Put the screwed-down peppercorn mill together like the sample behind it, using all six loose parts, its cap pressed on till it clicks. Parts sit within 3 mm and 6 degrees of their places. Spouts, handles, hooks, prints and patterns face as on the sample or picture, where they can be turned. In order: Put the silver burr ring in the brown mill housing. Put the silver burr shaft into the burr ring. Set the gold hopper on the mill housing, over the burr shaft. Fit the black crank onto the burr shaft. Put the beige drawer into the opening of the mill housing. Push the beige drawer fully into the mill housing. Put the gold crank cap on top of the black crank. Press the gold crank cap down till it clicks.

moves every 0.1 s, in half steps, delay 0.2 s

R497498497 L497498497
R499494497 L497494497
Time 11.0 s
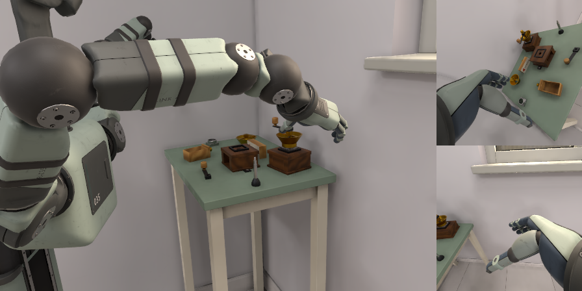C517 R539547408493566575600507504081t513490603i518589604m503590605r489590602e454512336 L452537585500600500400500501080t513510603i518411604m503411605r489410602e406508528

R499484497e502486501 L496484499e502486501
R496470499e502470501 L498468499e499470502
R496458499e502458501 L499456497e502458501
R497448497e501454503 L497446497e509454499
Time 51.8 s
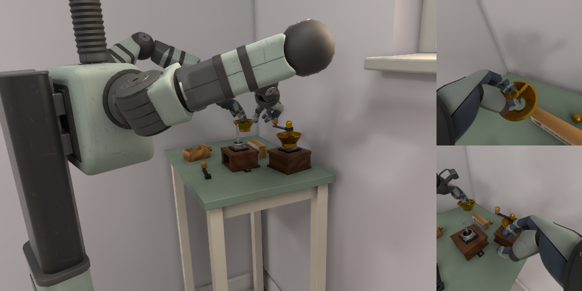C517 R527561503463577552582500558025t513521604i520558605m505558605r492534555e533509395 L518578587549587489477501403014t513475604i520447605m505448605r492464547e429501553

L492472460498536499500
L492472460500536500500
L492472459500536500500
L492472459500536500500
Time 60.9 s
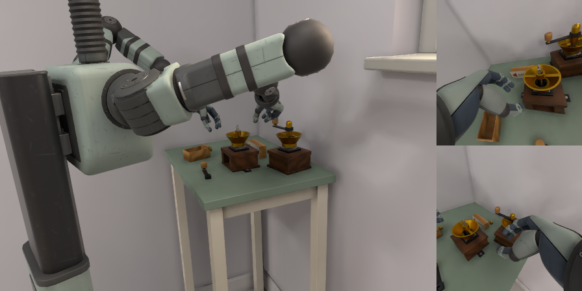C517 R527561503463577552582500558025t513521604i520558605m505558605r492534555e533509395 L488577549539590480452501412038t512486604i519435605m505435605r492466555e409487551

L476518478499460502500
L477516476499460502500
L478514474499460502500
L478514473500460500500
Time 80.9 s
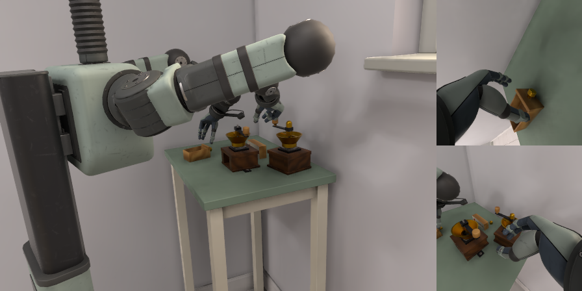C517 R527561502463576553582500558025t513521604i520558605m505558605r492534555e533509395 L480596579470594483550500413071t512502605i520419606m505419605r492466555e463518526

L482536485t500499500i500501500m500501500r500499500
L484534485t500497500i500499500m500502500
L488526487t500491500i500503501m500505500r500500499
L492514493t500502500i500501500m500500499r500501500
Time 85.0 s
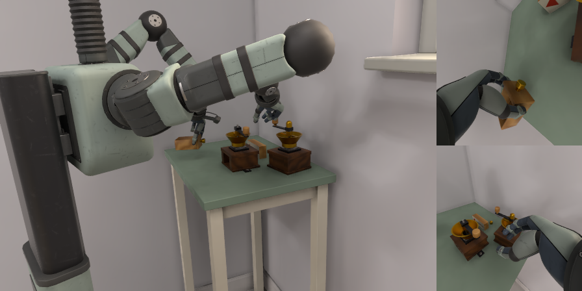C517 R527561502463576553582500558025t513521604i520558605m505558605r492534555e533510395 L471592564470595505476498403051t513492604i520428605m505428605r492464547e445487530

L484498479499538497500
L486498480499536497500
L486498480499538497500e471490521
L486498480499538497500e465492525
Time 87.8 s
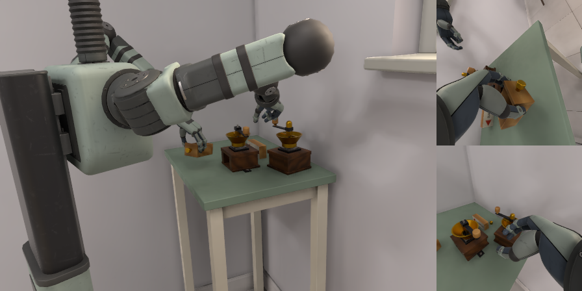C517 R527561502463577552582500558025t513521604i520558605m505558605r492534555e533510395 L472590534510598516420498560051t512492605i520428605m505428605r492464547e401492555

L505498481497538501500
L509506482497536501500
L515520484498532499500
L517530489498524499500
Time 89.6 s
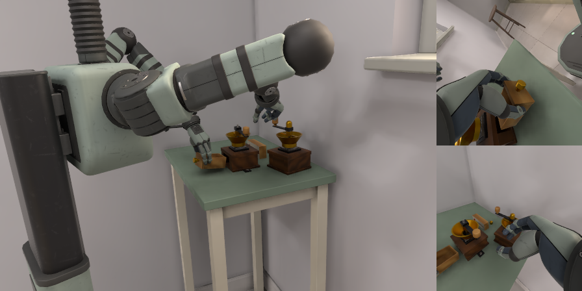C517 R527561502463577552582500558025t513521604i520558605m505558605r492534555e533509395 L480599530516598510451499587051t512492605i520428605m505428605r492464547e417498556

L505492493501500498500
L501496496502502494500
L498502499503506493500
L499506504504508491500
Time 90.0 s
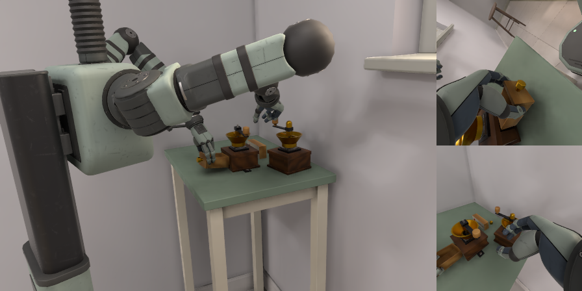C517 R527561502463577552582500558025t513521604i520558605m505558605r492534555e533509395 L482599530516598511451499587051t513492605i520428605m505428605r492464547e418498556

L500508506504510491500
L500508506504510489500
L500506506504510489500
L500506504504508491500
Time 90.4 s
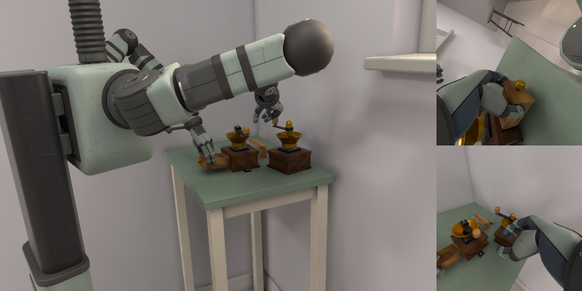C517 R527561503463577552582500558025t513521604i520558605m505558605r492534555e533509395 L482600532524596512457499590051t513492605i520428605m505428605r492464547e417500557

L500506504501506492500
L500506506501506492500
L500506506503506493500
hold
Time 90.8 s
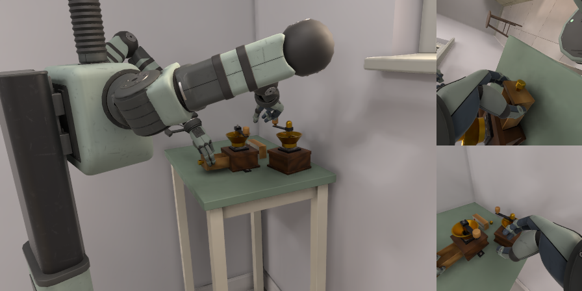C517 R527561502463577552582500558025t513521604i520558605m505558605r492534555e533509395 L483602533531594512462500592051t513492605i520428605m505428605r492464547e417502558

L500500500
hold
hold
hold
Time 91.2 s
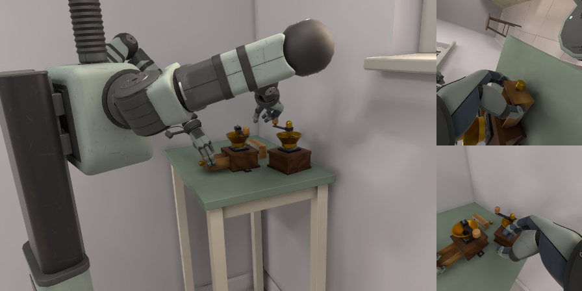C517 R527561502463577552582500558025t513521604i520558605m505558605r492534555e533509395 L483602534533593513463500593051t512492605i520428605m505428605r492464547e417502558

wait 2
L511500504
L526500510
L534500511501502498500
L536500512
L534500511
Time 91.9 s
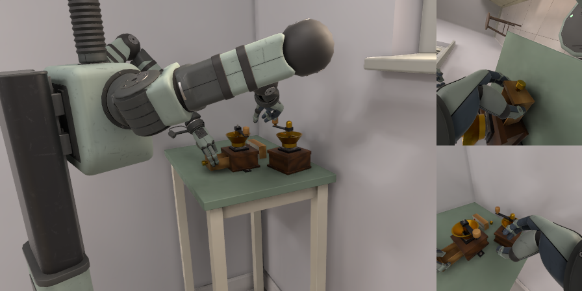C517 R527561502463577552582500558025t513521604i520558605m505558605r492534555e533509395 L488603536534593513464500593051t512492605i520428605m505428605r492464547e420503557

L531498509
L519498505
hold
hold
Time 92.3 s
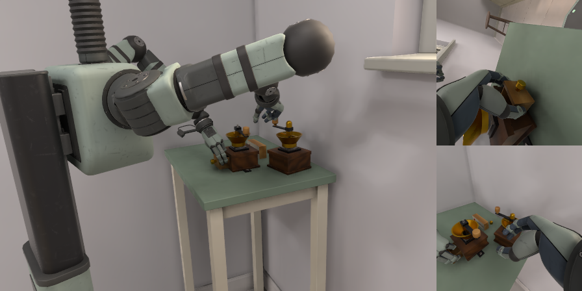C517 R527561502463577552582500558025t513521604i520558605m505558605r492534555e533509395 L494603538534593513464500593051t512492605i520428605m505428605r492464547e424505557

hold
Lt501490499i500504500m500505500
Lt499500500i500501500m500501500
Lt500501500i500499500m500499500
hold
Lt501500500i500498500m500499500
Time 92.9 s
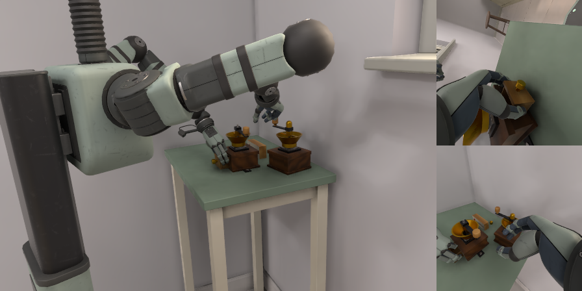C517 R527561502463577553582500558025t513521604i520558605m505558605r492534555e533509395 L494603538534593513464500593053t512493604i520428605m506428605r492464547e424505557

Lt500501500m500499500
Lt500505500i500495500m500495500
Lt500509500i500492500m500492500r500501504
Lt500509500i500492500m500492500r500502505
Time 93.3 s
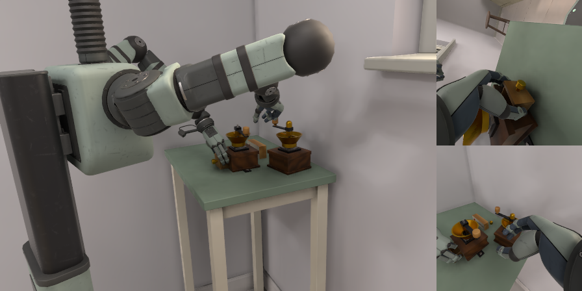C517 R527561502463577552582500558025t513521604i520558605m505558605r492534555e533509395 L494603538534593513464500593056t513495605i520426605m506426605r492464547e424505557

Li500496500r500502506
Lt500502500r500501505
hold
L491500496
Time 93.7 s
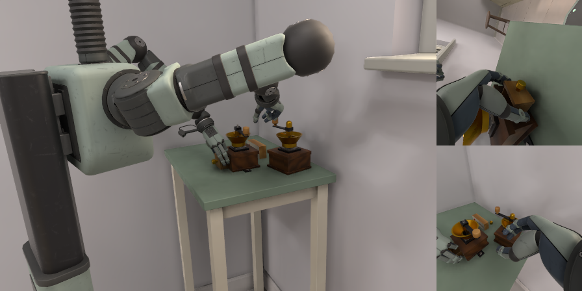C517 R527561502463577552582500558025t513521604i520558605m505558605r492534555e533509395 L494603538534593513464500593074t512504605i520418605m506418605r492466552e424505557

L476500491r500500501e483500506
L458498486
L443498481
L437500487
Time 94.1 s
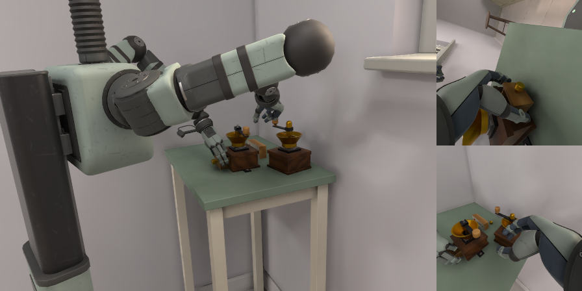C517 R527561502463576552582500558025t513521604i520558605m505558605r492534555e533510395 L491603537534593513464500593074t512504605i520418605m506417605r492467555e421504558

L440502501
L454504521
L469506542
L491506546
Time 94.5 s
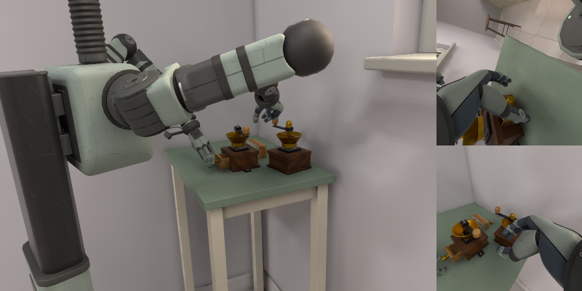C517 R527561502463576553582500558025t513521604i520558605m505558605r492534555e533510395 L479603536534593513464500593074t512504605i520418605m506417605r492467555e412503559

L516504536
L532502523
L537500514
L531498508
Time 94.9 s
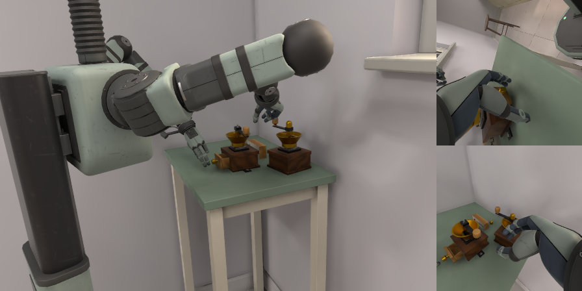C517 R527561503463577552582500558025t513521604i520558605m505558605r492534555e533510395 L479605544534593513464500593074t512504605i520418605m506417605r492467555e413505560

L522498504
L512498502
L506498502
hold
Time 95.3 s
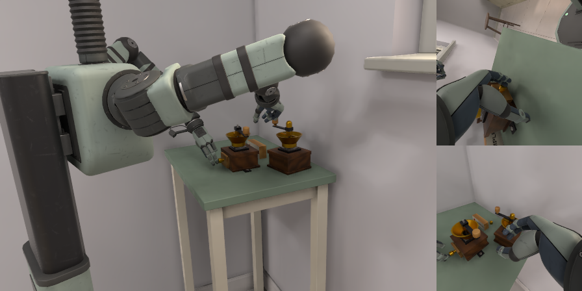C517 R527561502463577552582500558025t513521604i520558605m505558605r492534555e533510395 L485605546534593513464500593074t512504605i520418605m506417605r492467555e417506559

hold
Lm498501500
hold
hold
L489486496t500497500i500503500m499503500
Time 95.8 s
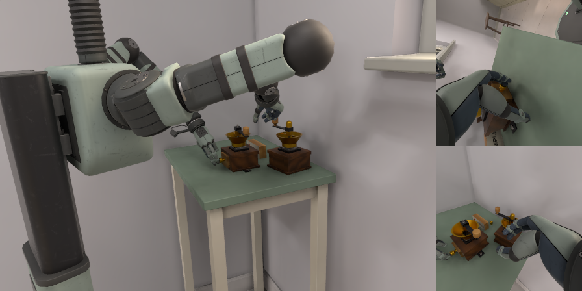C517 R527561502463577552582500558025t513521604i520558605m505558605r492534555e533510395 L486605547534593513465500593074t512504605i520418605m506417605r492467555e417506559

L478470491t500493500i500506500m499507500
L474442490t500491500i500509500m500509500e459464495
L478418491t500489500i500510500m500511500e453452489
L487402495t500489500i500511500m500511500e456446481
L494394498t500489500i500511500m500511500e460444476
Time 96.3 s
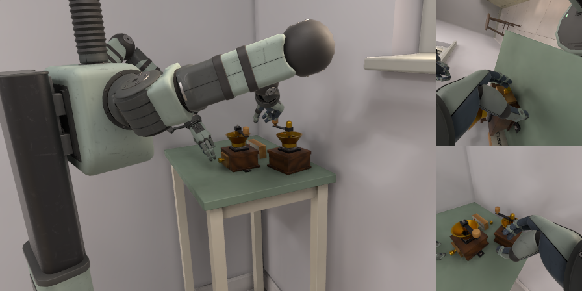C517 R527561503463577552582500558025t513521604i520558605m505558605r492534555e533509395 L482596545534593513464500593059t513496605i520425606m505425605r492467555e409498558

L500392500499498502500t500492500i500504500m500505500e463450473
L506392502499496504500t500497500i500504500m500505500e469456473
L518408509494490511500t500497500i500503500
L532430517487484517500t500497499i500504499m500503499
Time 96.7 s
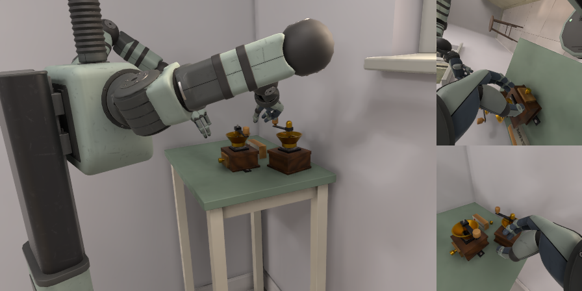C517 R527561502463577552582500558025t513521604i520558605m505558605r492534555e533510395 L481574545534593513463500593037t513485605i520436606m505436605r492467555e400487552

L541460522483478521500t500499500i500501500m500501500
L544486525483476523500
L544498525483476523500
L542498525483476521500
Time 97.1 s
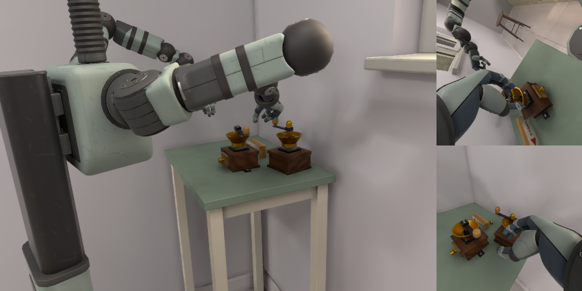C517 R527561502463577553582500558025t513521604i520558605m505558605r492534555e533509395 L488562549520598507452504587031t513483604i520439605m505439605r492467555e407486551

L543498523485476522500
L543498523485476522500
L543500523483476521500
L542500525483476521500
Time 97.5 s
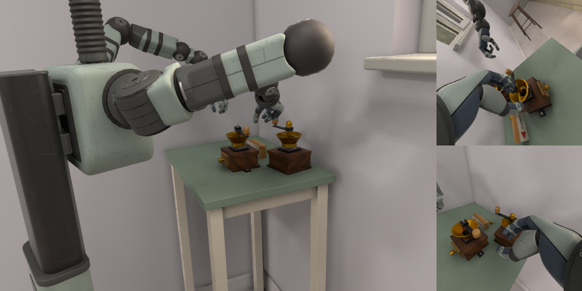C517 R527561502463577552582500558025t513521604i520558605m505558605r492534555e533509395 L497562554503600497436504577033t513484605i520438606m505438605r492467555e419492552

L540500524485476522500
L537500521486478520500
L528498515488484515500
L517498511492488510500
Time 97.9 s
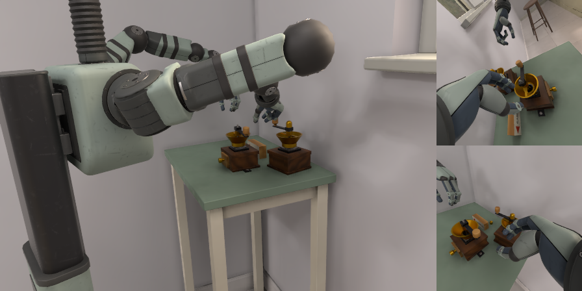C517 R527561503463577552582500558025t513521604i520558605m505558605r492534555e533509395 L505562559488598484423502564033t513484605i520438606m505438605r492467555e431500551

L507498505
hold
hold
hold
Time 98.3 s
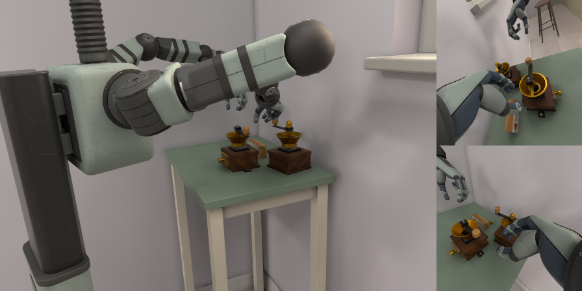C517 R527561502463577552582500558025t513521604i520558605m505558605r492534555e533509395 L509562562484596477419500558033t513484605i520438606m505438605r492467555e435504551

hold
L496500500 B500500499
R497498501500498500500 L493500502500498500500 B500501497
R494498504 L489498502 B500502495
R493498506501496498500 L486498503500498500500 B500503493
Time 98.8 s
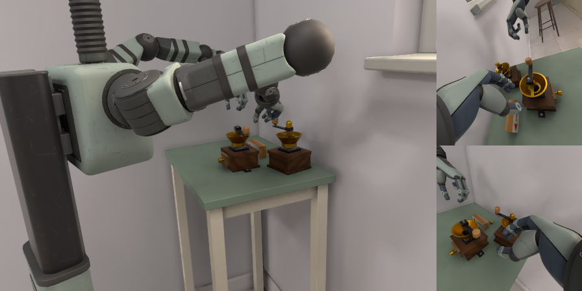C517 R527561502463576553582500558025t513521604i520558605m505558605r492534555e533509395 L509562562484596478419500559033t513484605i520438606m505438605r492467555e435504551

R493498508501496498500 L483498504500496500500 B500503491
R492500510500496500500 L483498506500494500500 B501504489
R491500512500494500500e505508515 L480498507500494500500 B501504488
R491498514500494500500 L479500509500494500500 B501505486
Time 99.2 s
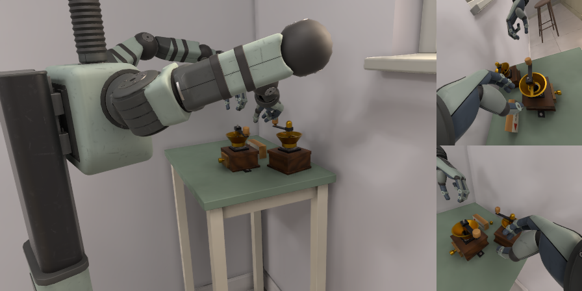C517 R527561502463577553582500558025t513521604i520558605m505558605r492534555e531509395 L508562562484596477419500558033t513484605i520438606m505438605r492467555e434502553

R491498514500494500500 L475500510500494500500 B500505484
R490498515500494500500 L473498509500494500500 B500506482
R487498517500492500500 L470496510501494498500 B501506481
R487498518500492500500 L470498512500492500500 B501507480
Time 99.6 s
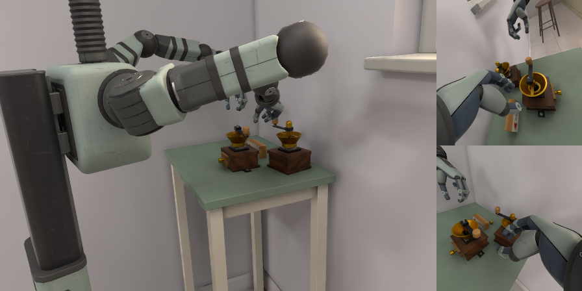C517 R527561502463577552581500558025t513521604i520558605m505558605r492534555e529510394 L508562562484596477419500558033t513484605i520438606m505438605r492467555e433500556

R488498519500492500500 L468500516500490500500 B501507479
R488500521500490500500 L469500514500490500500 B501508478
R486498520500490500500 L465498514500492500500 B501508477
R486498520502492501500 L465498514500492500500 B501508476
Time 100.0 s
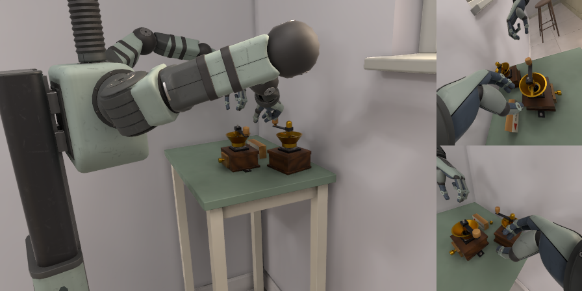C517 R527561502463577552581500558025t513521604i520558605m505558605r492534555e525509394 L508562562484596477419500558033t513484605i520438606m505438605r492467555e432498560

R485498522502490501500 L465498514500490500500 B501508475
R486500520500490500500 L465498514500490500500 B501509475
R485500522501490498500 L465498514500490500500 B501509475
R485498522501490498500 L464498516500490500500 B501508476
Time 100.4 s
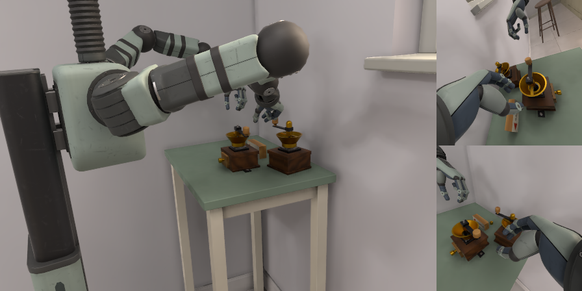C517 R527561502462576552581500558025t513521604i520558605m505558605r492534555e521509394 L508562562484596477419500558033t513484605i520438606m505438605r492467555e431496564

R485498522500490500500 L465498514500490500500 B501508476
R488498519500492500500 L465498512502490501500 B501508476
R487500518500492500500 L467498513502490501500e468502511 B501508476
R487498518500490500500 L467498513500492500500 B501508477
